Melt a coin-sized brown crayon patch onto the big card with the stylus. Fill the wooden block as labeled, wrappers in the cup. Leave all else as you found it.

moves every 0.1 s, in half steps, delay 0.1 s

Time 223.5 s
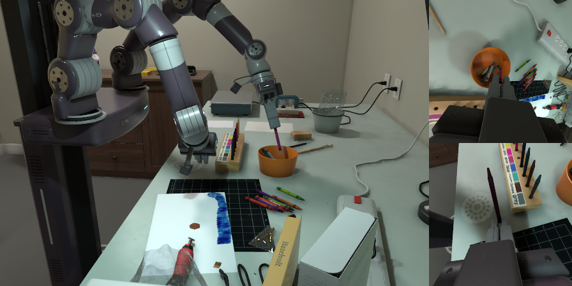C520 R491595477510571570599500486007e456493449 L544577490524589461494462408008e477486537

hold
L500526500
L500550500
L498560500
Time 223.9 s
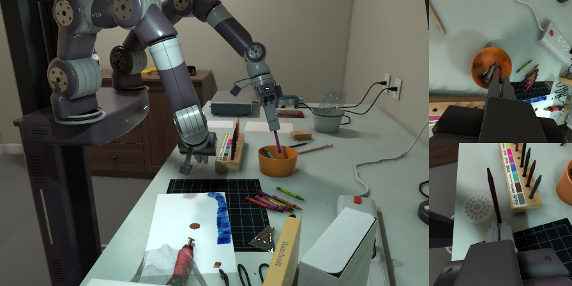C520 R491596477510571570599500486007e456493449 L544583490524589462494462408008e479489536

L499556502498500499516
L499534502
L499510502500500500500
hold
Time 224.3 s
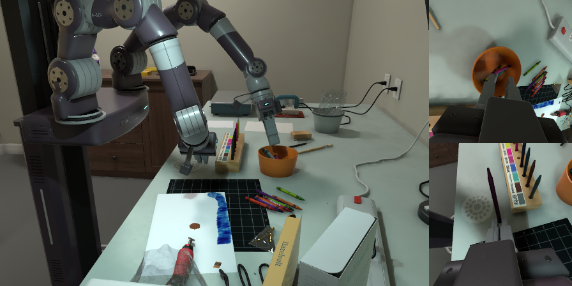C520 R491596477510571570599500486007e456493449 L544591490524589462494462408024e482494536

L494492501
L483464506496502501500
L468438514495504503500
L439440519488508509500
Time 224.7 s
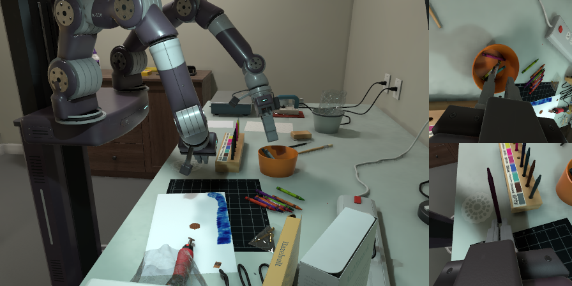C520 R491596477510570570599500486007e456493449 L541584491523589459493460409024e478488538

L410460519481512515503
L396472521478512518500
L392474522478514518500
L392474522478514518500
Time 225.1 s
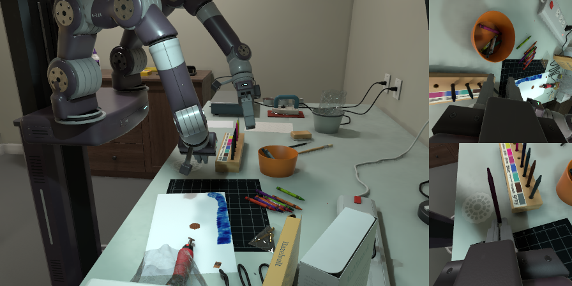C520 R491596477510570570599500486007e456493449 L520577495510583445490446416027e469479545

L394474521478514518503
L394474521476514518500
L402480519478514518500
L429500503484510512500
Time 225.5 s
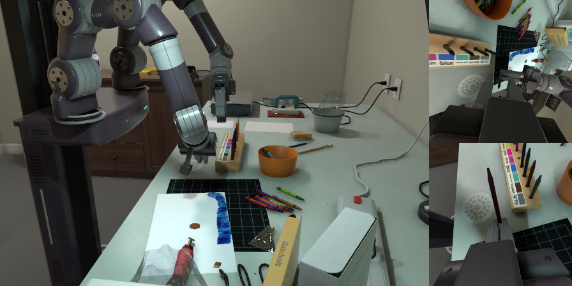C520 R491595477510570570599500486007e456493449 L501572499497575433490434426030e463474551

L459520485492506508500
L482520484497504505500
hold
hold
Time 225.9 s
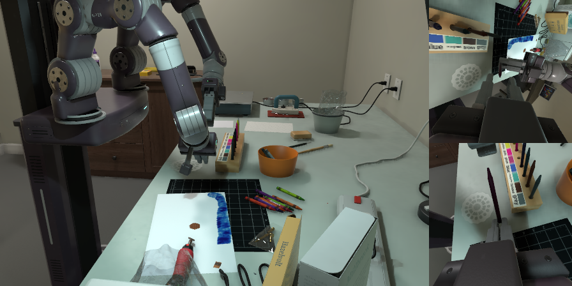C520 R491596477510571570599500486007e456493449 L494576497490571430491429430030e463476551

hold
hold
L497512486500500500496e511508487
L495528472500500500492e517518477
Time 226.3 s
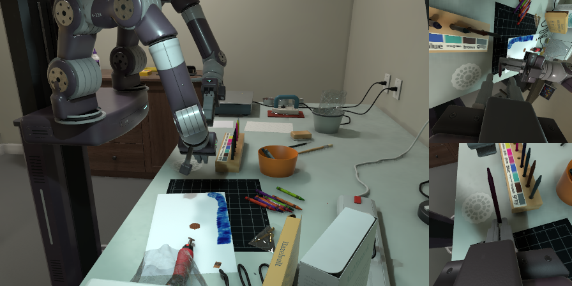C520 R491595477510571570599500486007e456493449 L494576497490571430491429430029e463476551

L494534466e518526473
L493530469e515522476
L496518482
hold
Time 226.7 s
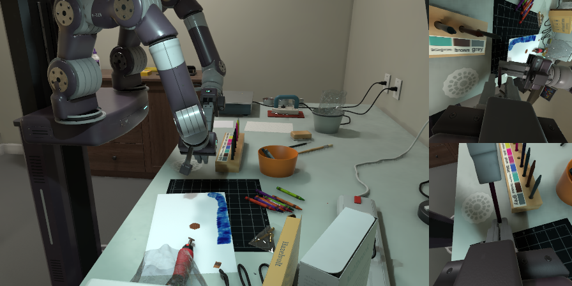C520 R491595477510571570599500486007e456493449 L492583490490571430491429430022e467481545

hold
L499498502500500498485
L498498500
hold
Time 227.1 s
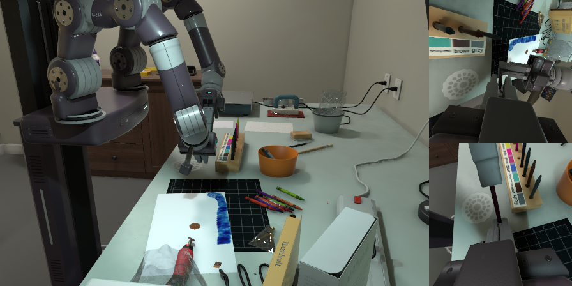C520 R491596477510571570599500486007e456493449 L493583490491571430490429430007e467481545

hold
R499498502500500500518
L498498500500500500497
hold
hold
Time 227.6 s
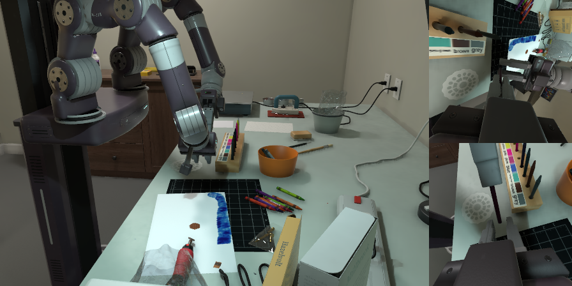C520 R491595478510570570599500486025e456493449 L492583490491571430490430430007e466481545

R499498496500500500505 L499496504
R497494478 L502486518502500500500
R494488465 L506478532506500501500
R493490473 L514484540518500498500
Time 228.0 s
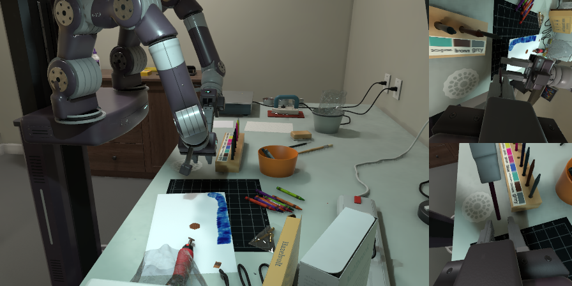C520 R490595474510570570599500486030e455493447 L493581492491572431490430429007e465478547

L521496544530500497500
R498500500 L528500547538500495500
L530502546538500495500
L530502546540500495500
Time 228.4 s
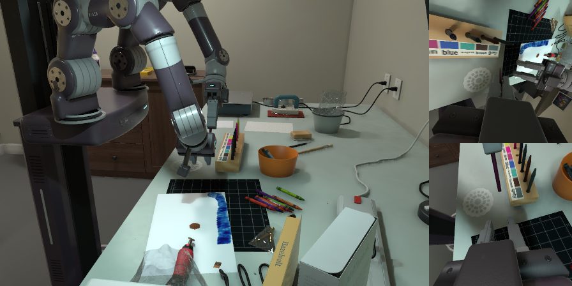C520 R490594472510570570599500486030e455493446 L497580500492583445489444418006e464475548

L530500546540500495500
L530500546540500495500
L530500548539500493500
L531500550539500493500
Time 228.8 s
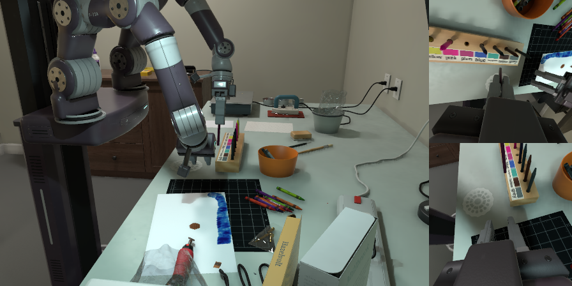C520 R490594472510570570599500486030e455493446 L504580510495595470487470406006e464472546

L534498547539500493500
L548496544532498494500
L558496537521498495500
L541498523512500497500
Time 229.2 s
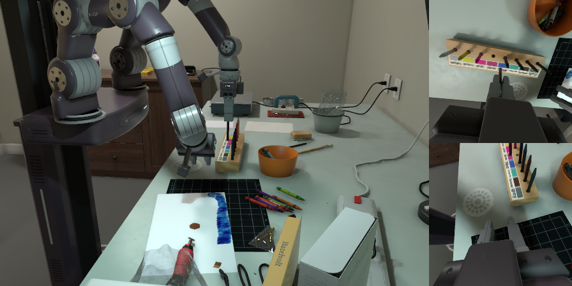C520 R490594472510570570599500486030e455493446 L514580520499600497486496401006e468475544

hold
hold
hold
hold
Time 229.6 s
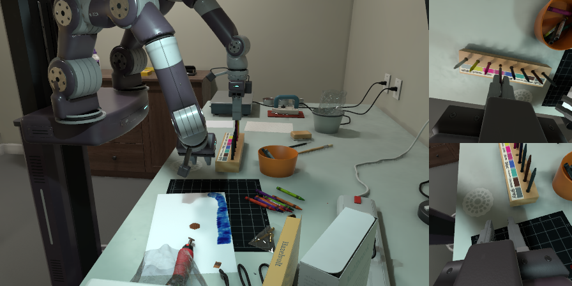C520 R490594472510570570599500486030e455493446 L517580522500600500486500401006e469475543

L500510502
L500520500
L498520500
L498516500
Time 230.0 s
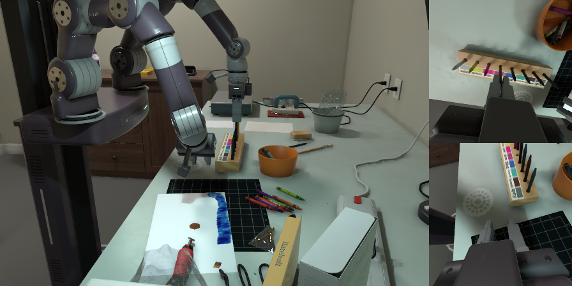C520 R490594472510570570599500486030e455493446 L517583522500600500486500401006e471477543

L499512502
L499510502
L500508500
L500508500
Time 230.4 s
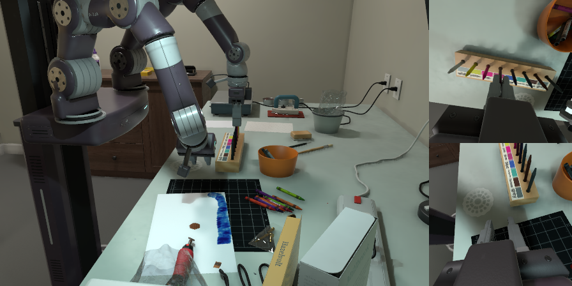C520 R490594472510570570599500486030e455493446 L517586522500600500486500401006e472478542

hold
hold
hold
L498506500
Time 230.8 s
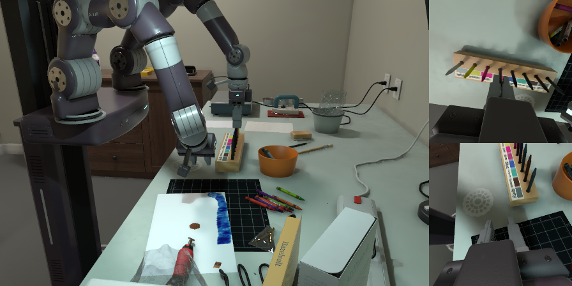C520 R490594472510570570599500486030e455493446 L518587522500600500486500401006e472479542

L498514500
L499518502
L499516502500500500510
L498510500
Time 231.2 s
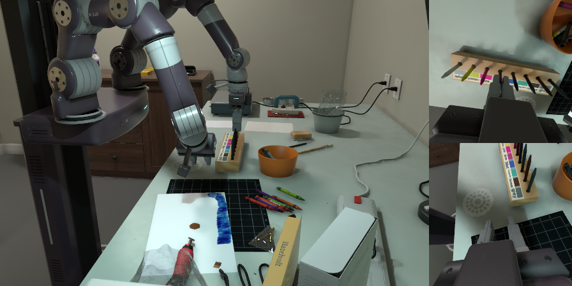C520 R490594472510570570599500486030e455493446 L517590522500600500486500401017e474481541

L498502500
hold
L499494502
L499480502
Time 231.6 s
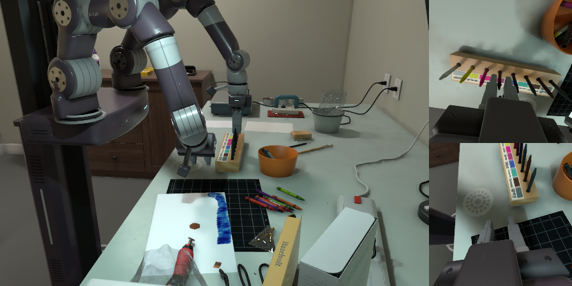C520 R490594472510570570599500486030e455493446 L517591522500600500486500401016e474481541

L498464500
L498454500
L496458501
L499474502
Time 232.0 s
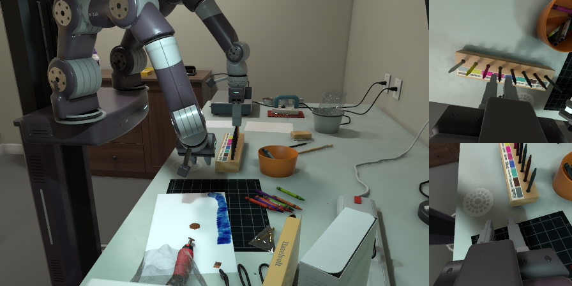C520 R490594472510570570599500486030e455493446 L517583522500600500486500401016e471478542

L500490502
hold
hold
R487478479500500500515e506472480 L479480517500500500521e502504500
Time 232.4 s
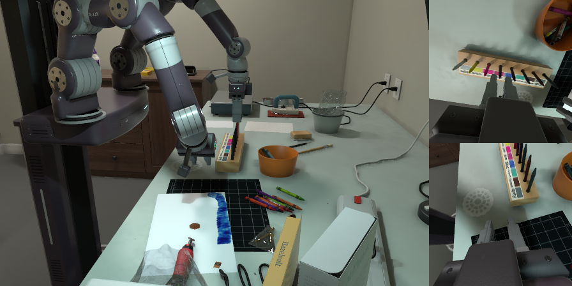C520 R490594472510570570599500486030e455493446 L518581522500600500486500401016e470476543

R475458455500500500530 L463460534500500500540
R469454450 L456454539500500498540
R470456454 L458456539500500500511
R480472470 L474472527
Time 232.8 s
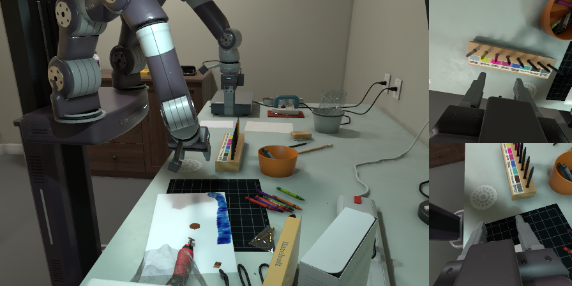C520 R484585462510571570599500486060e453483439 L510573529501600500486500401060e461468549

R491490488 L489488513
hold
Re509492494
hold
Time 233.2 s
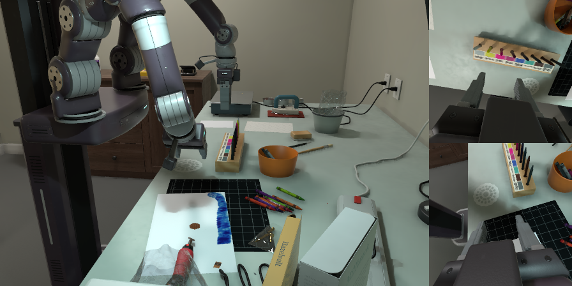C520 R483584460510570570599500486060e454481437 L509571531500600500486500401060e459467550

hold
hold
hold
hold
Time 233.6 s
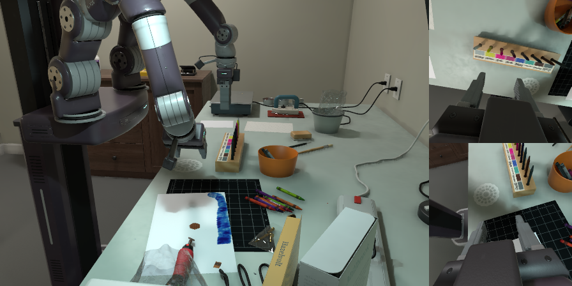C520 R483584460509570570599500486060e454481437 L508571531500600500486500401060e459467550

hold
hold
hold
hold
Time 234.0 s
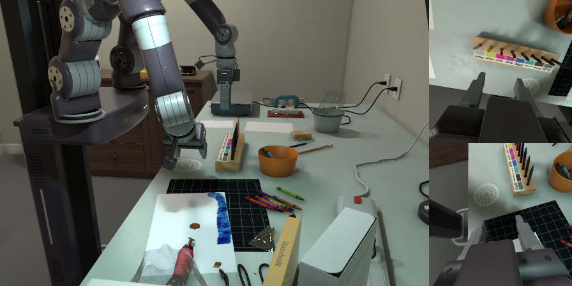C520 R483584460509570570599500486060e454481437 L508571531500600500486500401060e459467550

done
